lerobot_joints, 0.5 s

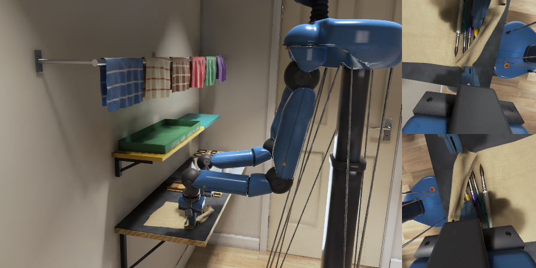R joints -24 10 77 18 -79 -67, 461 28 787, 1 34 -94, 100 -2 0, 0. L joints 2 2 90 20 -89 -93, 462 150 807, 6 -34 -94, -100 2 -7, 1. Torso joints 738. Base. Camera 106 1441 1468, 24 -95 -22, -97 -25 2
{"right_j1.pos": -23.8, "right_j2.pos": 10.0, "right_j3.pos": 76.9, "right_j4.pos": 18.3, "right_j5.pos": -78.7, "right_j6.pos": -67.4, "right_grip.pos": 0, "left_j1.pos": 1.7, "left_j2.pos": 2.0, "left_j3.pos": 90.3, "left_j4.pos": 20.1, "left_j5.pos": -89.4, "left_j6.pos": -93.2, "left_grip.pos": 1, "t1.pos": 737.6, "forward.pos": 0.0, "left.pos": 0.0, "turn_left.pos": 0.0}

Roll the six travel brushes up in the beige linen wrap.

{"right_j1.pos": -23.8, "right_j2.pos": 10.0, "right_j3.pos": 76.8, "right_j4.pos": 18.3, "right_j5.pos": -78.6, "right_j6.pos": -67.5, "right_grip.pos": 0, "left_j1.pos": 3.0, "left_j2.pos": 1.2, "left_j3.pos": 91.5, "left_j4.pos": 20.1, "left_j5.pos": -89.3, "left_j6.pos": -94.5, "left_grip.pos": 0, "t1.pos": 737.5, "forward.pos": 0.0, "left.pos": 0.0, "turn_left.pos": 0.0}
